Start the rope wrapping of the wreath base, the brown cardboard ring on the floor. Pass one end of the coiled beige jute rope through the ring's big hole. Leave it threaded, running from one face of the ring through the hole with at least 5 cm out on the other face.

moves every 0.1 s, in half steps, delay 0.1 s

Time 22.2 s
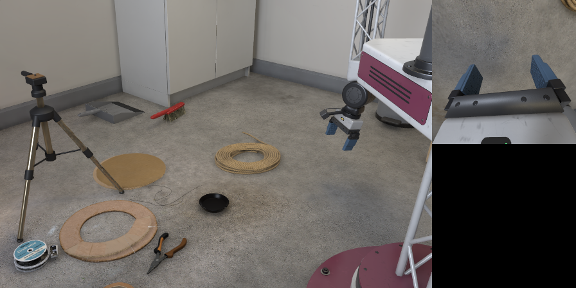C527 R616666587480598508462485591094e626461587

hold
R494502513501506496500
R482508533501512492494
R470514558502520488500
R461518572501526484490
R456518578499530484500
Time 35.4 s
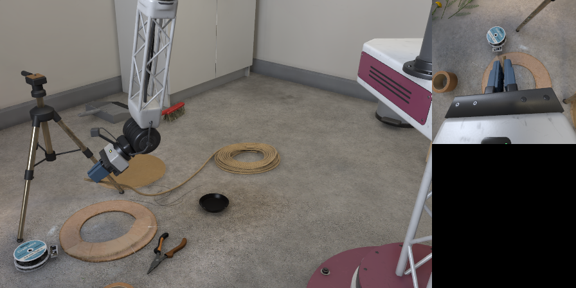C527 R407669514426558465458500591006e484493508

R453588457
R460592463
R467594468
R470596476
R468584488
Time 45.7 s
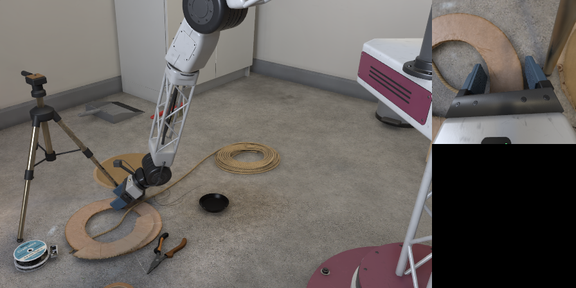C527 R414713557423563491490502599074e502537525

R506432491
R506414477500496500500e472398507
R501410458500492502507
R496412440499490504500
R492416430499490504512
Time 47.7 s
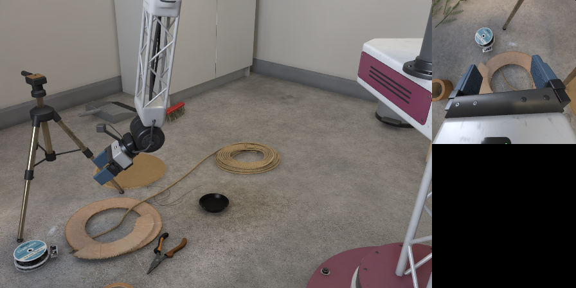C527 R412665525422559478473500596094e488485514

hold
hold
hold
hold
hold
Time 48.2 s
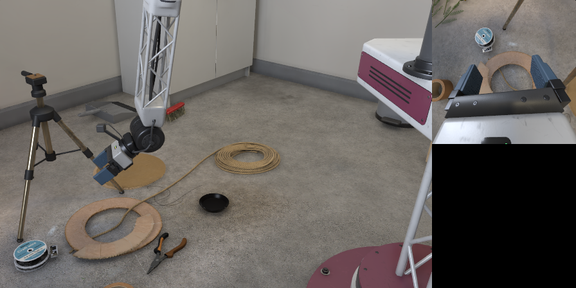C527 R412665525422559478473500596094e488485514

done
